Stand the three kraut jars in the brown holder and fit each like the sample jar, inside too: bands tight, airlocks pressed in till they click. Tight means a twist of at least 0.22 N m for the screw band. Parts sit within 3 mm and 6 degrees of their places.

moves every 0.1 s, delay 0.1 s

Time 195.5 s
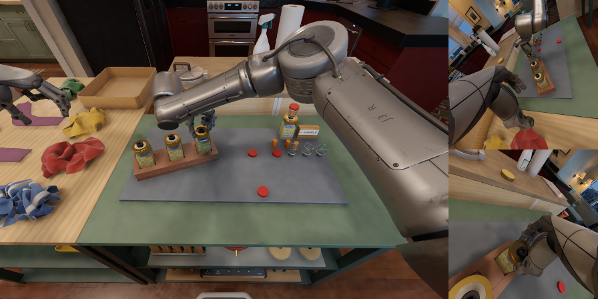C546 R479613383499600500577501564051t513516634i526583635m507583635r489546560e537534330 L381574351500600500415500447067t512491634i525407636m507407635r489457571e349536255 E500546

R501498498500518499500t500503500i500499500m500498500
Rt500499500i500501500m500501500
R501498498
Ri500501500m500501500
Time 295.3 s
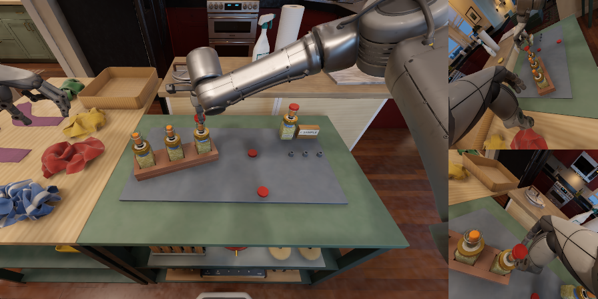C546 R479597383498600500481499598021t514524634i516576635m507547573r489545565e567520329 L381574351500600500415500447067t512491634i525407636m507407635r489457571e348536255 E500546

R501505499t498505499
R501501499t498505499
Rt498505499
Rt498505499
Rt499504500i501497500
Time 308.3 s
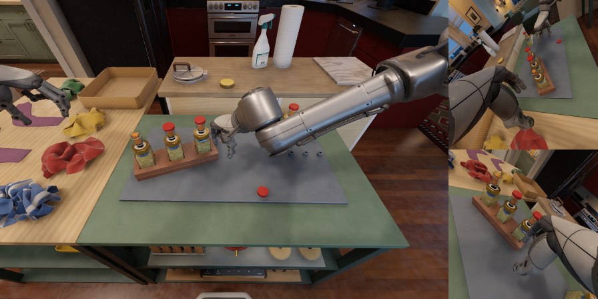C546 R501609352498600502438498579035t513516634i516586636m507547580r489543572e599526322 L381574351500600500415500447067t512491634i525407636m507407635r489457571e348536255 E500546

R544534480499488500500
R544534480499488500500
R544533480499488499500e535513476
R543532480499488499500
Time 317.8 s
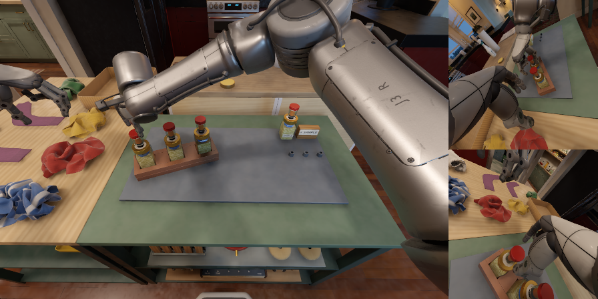C546 R429592365497600500429497570040t512512634i516589635m507547580r489543571e532516325 L381574351500600500415500447067t512491634i525407636m507407635r489457571e349536255 E500546

R535468497e530474498
R550481497500500499500e541478500
R558491497e548485501
R559496497499500499500e550490500
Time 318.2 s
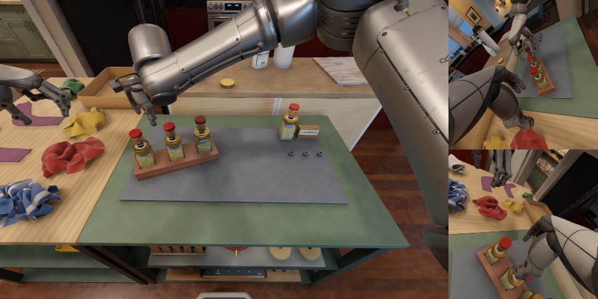C546 R446583364497600501429497570042t512511634i516591635m507547580r489543571e550506324 L381574351500600500415500447067t512491634i525407636m507407635r489457571e349536255 E500546

R559498497
R559498497
R559498497499500498500e549494492
R559497497e547492488
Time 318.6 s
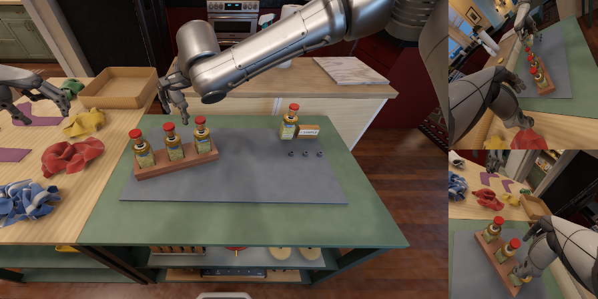C546 R470582363497600501429498570042t512511634i516591635m507547580r489543571e572504322 L381574351500600500415500447067t512491634i525407636m507407635r489457571e348536255 E500546

R559497497e547494486
R559498497e547496483
R559498497e545496480
R559497497
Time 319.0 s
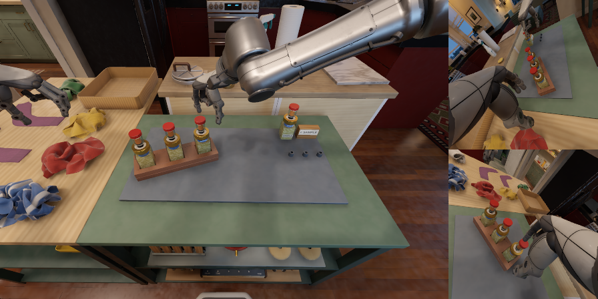C546 R494581362498600501429498570042t512511634i516591635m507547580r489543571e593502315 L381574351500600500415500447067t512491634i525407636m507407635r489457571e348536255 E500546

R559497497499500498500
R559498497
R556498497e536497473
R551498497e531497474
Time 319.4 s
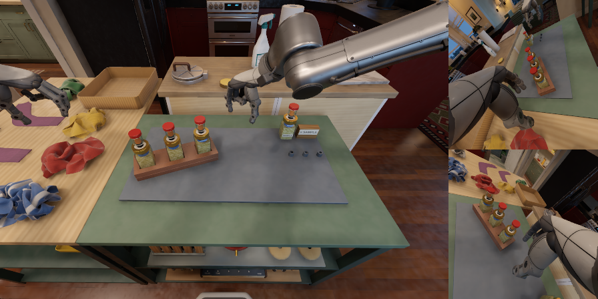C546 R517580362499600500429499570042t512511634i516591635m507547580r489543571e611501303 L380574351500600500415500447067t512491634i525407636m507407635r489457571e348536255 E500546

R540498497500500499500e522498479
R527499498
R514500499
hold
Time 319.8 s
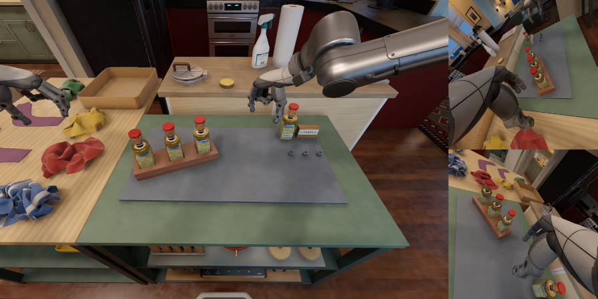C546 R529579361499600500429499570042t512511634i516591635m507547580r489543571e618501297 L380574352500600500415500447067t512491634i525407636m507407635r489457571e348537255 E500546

R501499499
hold
hold
hold
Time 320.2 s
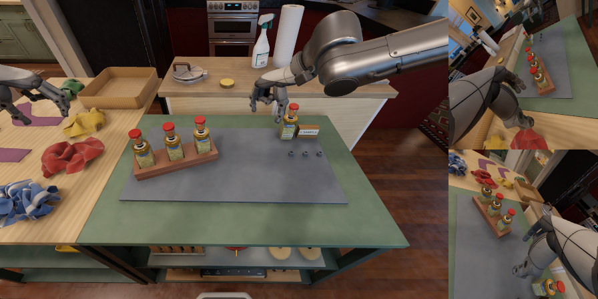C546 R530579361500600500429500570042t512511634i516591635m507547580r489543571e619501296 L380574352500600500415500447067t512491634i525407636m507407635r489457571e348536255 E500546

hold
hold
hold
hold
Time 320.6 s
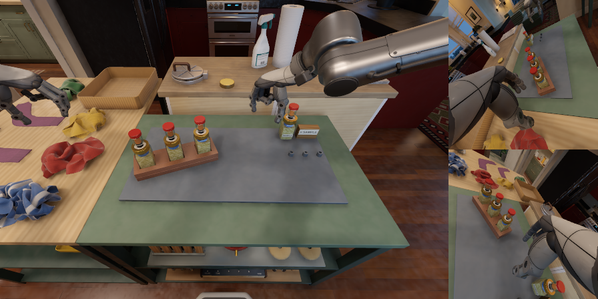C546 R530579361500600500429500570042t512511634i516591635m507547580r489543571e618501296 L380574352500600500415500447067t512491634i525407636m507407635r489457571e348536255 E500546

hold
hold
hold
hold
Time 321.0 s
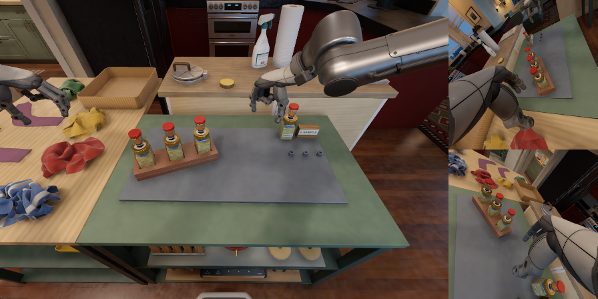C546 R530579361500600500429500570042t512511634i516591635m507547580r489543571e618501296 L380574352500600500415500447067t512491634i525407636m507407635r489457571e348536255 E500546

done
